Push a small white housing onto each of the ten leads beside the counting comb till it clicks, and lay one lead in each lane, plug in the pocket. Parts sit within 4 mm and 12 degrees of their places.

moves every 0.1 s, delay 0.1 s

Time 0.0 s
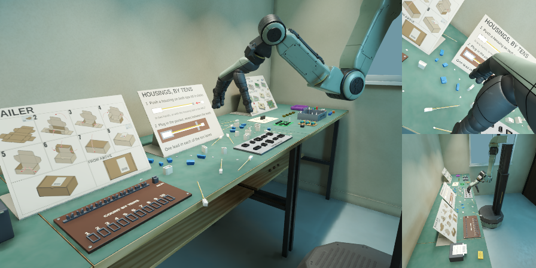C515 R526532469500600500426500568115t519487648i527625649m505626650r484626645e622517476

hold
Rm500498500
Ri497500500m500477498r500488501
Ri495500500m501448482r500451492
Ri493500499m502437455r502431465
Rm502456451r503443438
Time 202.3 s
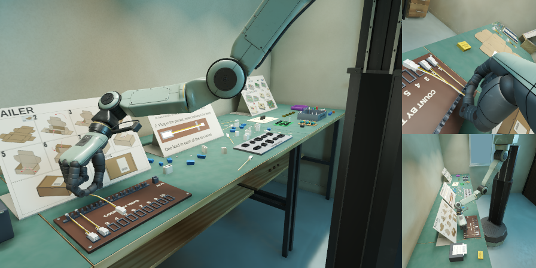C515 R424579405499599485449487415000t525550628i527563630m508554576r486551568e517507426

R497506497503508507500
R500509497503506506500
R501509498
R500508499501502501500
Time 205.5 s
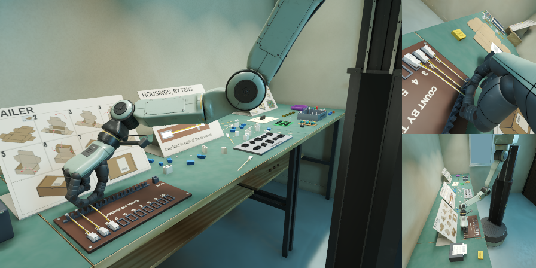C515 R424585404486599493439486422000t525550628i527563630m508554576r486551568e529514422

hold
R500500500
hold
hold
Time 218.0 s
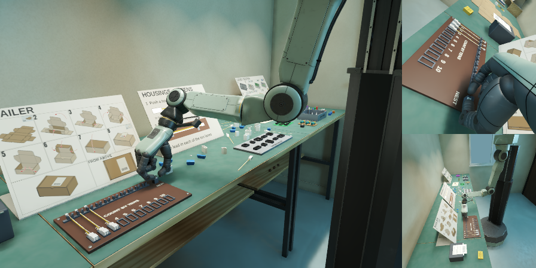C515 R463585443501600500425500433005t522539629i524573631m508553586r487548579e556523424

Rm500500502
R500498500m500500502
R500496500
R502491501500504500500
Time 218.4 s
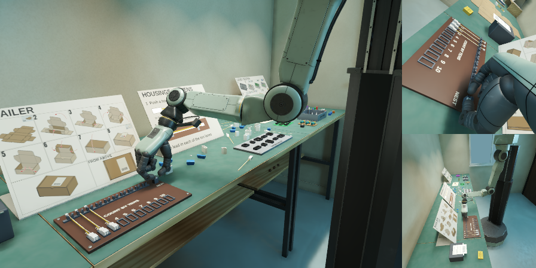C515 R463584443501600500425500433005t522539629i524573631m508553589r487548580e556523424

R504485504500510500500
R507483507500517501500
R511485510500524501500
R513488512500529500500
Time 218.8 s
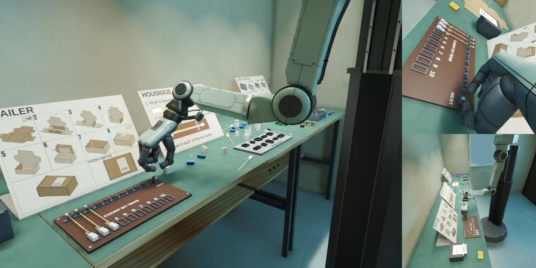C515 R465579445500600500416500445005t522539629i524573631m508553590r487548580e561524422

R513489512500530500500
R513490513501530500500
R513490513501530500500
R513490512501530500500
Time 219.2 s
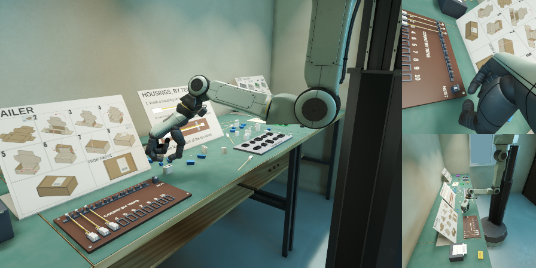C515 R471573451500600500400500493005t522539629i524573631m508553590r487548580e573525415

R512490512501530500500
R512490512501530500500
R513490512501530500500
R513490513501531500500
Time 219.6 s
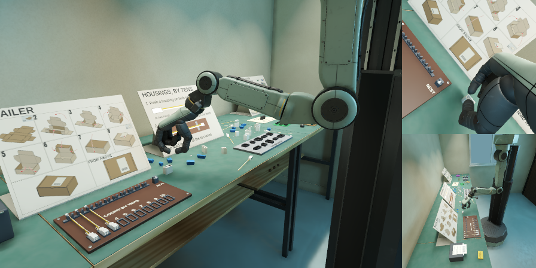C515 R477568456499600500408499539005t522539629i524573631m508553590r487548580e582525410

R513491513500530500500
R512490512501530500500
R512490512501530499500
R511491512501528499500
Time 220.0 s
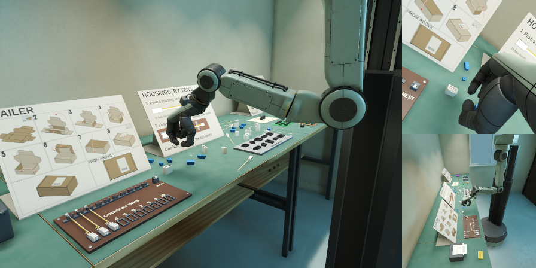C515 R483564461499600500435499576005t522539629i524573631m508553590r487548580e585524410

R510492510501524499500
R507494507500517499500
R503498503500508499500
hold
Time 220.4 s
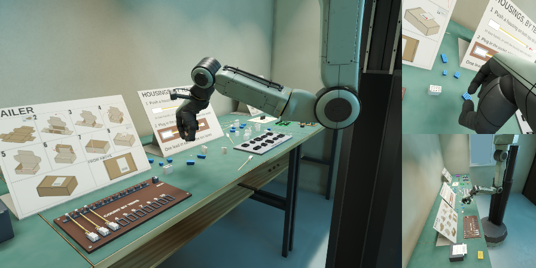C515 R487561465499600501462499593005t522539629i524573631m508553590r487548580e583525411

R499500500
hold
R500502500
R500509500e500509500
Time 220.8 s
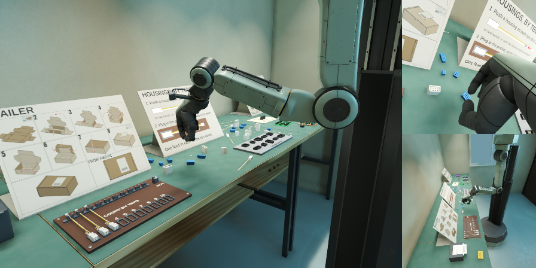C515 R487561465500600501463499593005t522539629i524573631m508553590r487548580e582525412

R500517500e500518500
R500522500e501521500
R500524500e501520500
R500524500e501520500
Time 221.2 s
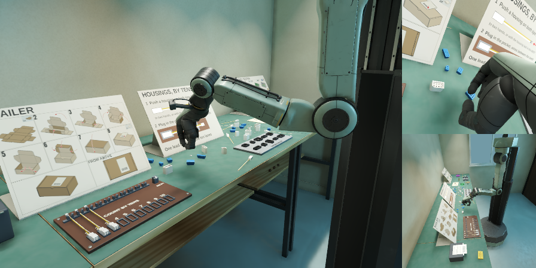C515 R487569465500600501463499593005t522539629i524573631m508553590r487548580e582531412

R500520500e500520500
R500513500e499520500
R500505500e499512500
hold
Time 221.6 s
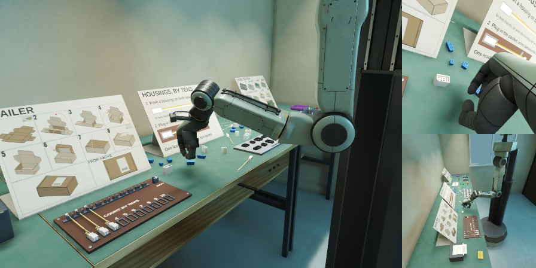C515 R487577465500600501463499593005t522539629i524573631m508553590r487548580e582540412

hold
hold
hold
R506501510500507500500
R513501521500514500500
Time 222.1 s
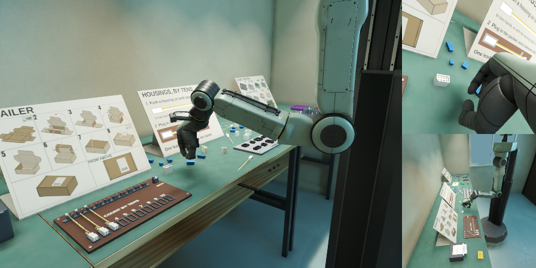C515 R487577465500600501463499593005t522539629i524573631m508553590r487548580e582540412

R519501530500520500500
R522502536500525500500
R525502540500527500500
R526501542501528499500
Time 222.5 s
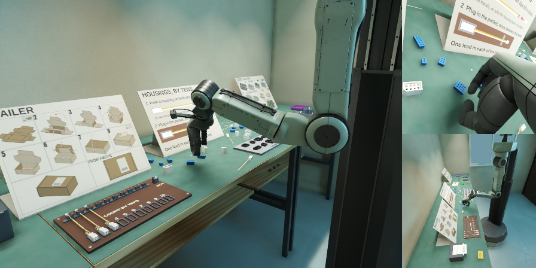C515 R495577477499600500491499600005t522539629i524573631m508553590r487548580e579541412

R526501543501530499500
R526501543501530499500
R526502543501529499500
R526501542501529499500
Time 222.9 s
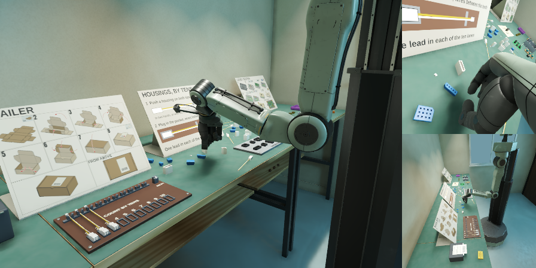C515 R507578496499600501535500594005t522539629i524573631m508553590r487548580e570541417

R527501542501529499500
R526501543500529499500
R526501543500530499500
R526501543501529498500
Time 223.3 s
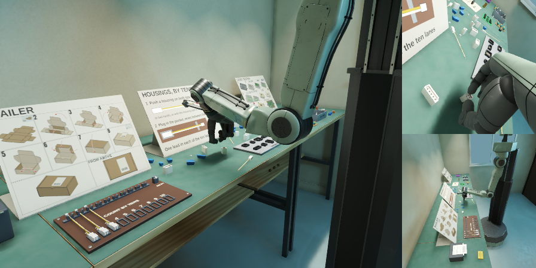C515 R520579514500600500572500570005t522539629i524573631m508553590r487548580e560539429

R526501543501529498500
R526501542500529499500
R524503539500526500500
R520506533501522499500
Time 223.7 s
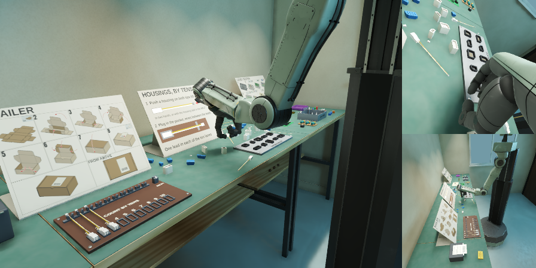C515 R532579533501600500595499531005t522539629i524573631m508553590r487548580e551532448

R512512520501514499500
R505514508
R501509501501501500500
R500503499
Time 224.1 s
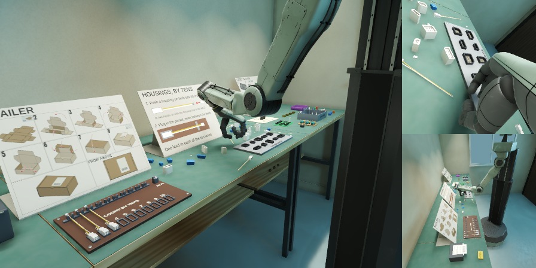C515 R538584542502600500600498510005t522539629i524573631m508553590r487548580e549527460

R500500500500500500500
R500500500
Rt500502500i500497500
Rt500501499i500499499
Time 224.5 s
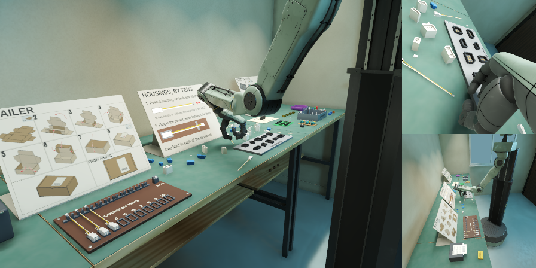C515 R538585542502600500600498509005t522539629i524573631m508553590r487548580e549527460

Rt501504498i501496498m500500499r500500499
Rt500501500i500498500m500499500r500501500
Ri500499500r500501500
Rt500504499i500496498m500500498r500500498
Rt500500501i500499500m500501500r500499500
Rt500501500i500499500
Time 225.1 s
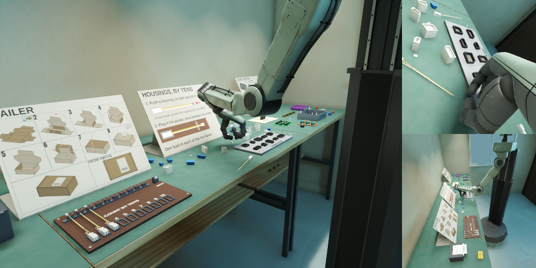C515 R538585542502600500600498509000t522544628i525568629m508552588r487549578e549527460

R500500501i500502501
R500503506
R500505511
R500506513
R499506513
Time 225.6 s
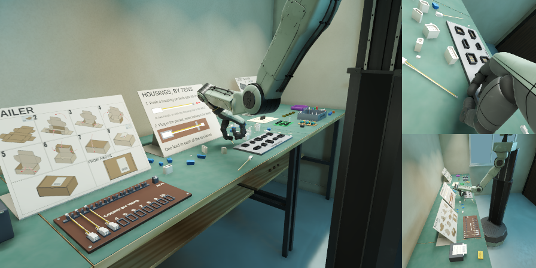C515 R538586545502600500600498509000t522543628i525570630m508553589r487548579e548525462

R500507512
R500508511
R500510507
R500511503
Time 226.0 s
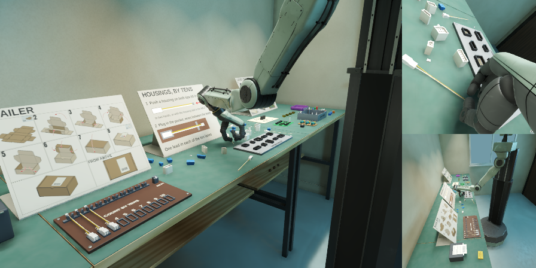C515 R539589550502600500600498509000t522543628i525570630m508553589r487548579e546521467

R500507500
Rt500500501
hold
Rt500499501i499501502
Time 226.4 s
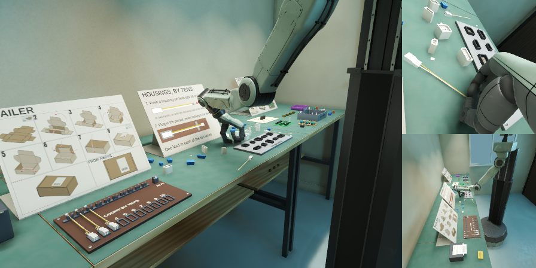C515 R539592551502600500600498509000t522544628i525569630m508553589r487548579e546521469

R500503499t500501501i499500502
Rt500504501i500496501
hold
Rt500504500i500496501
Rt500501500
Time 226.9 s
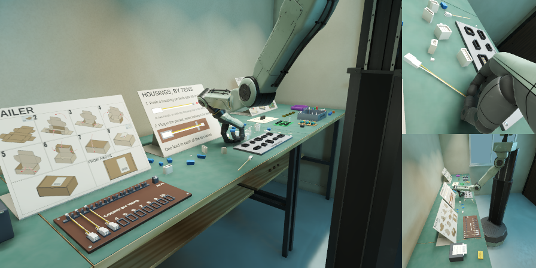C515 R539592551502600501600498509000t522548629i525566630m508553589r487548579e546521468

Rt501503498i501497499m500500499r500501499
Rt501508495i501493496m500500496r500500497
Rt502511494i502490494r500500496
Rm500500496
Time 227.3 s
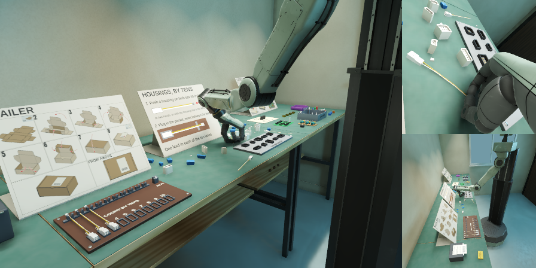C515 R539592551502600501600498509000t522549628i525564629m508553587r487548577e546521468

Rm500500496r500500497
Ri502490495m500500496r500500497
Rm500500496r500500497
Rm500500496r500501497
